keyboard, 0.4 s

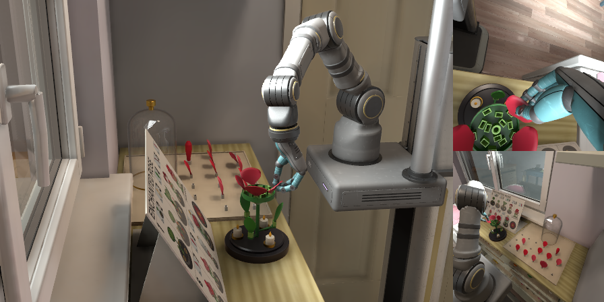R 123 536 1159, -42 87 25, 77 49 -41, 0, tips 13 33 104, 18 46 105, 3 45 105. Base. Camera 711, 0 37 93, 100 -1 0

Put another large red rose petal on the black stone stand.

> d7 r17 s3 e1 z7 thumb 0 -4 0 index 0 3 0 middle 0 5 0
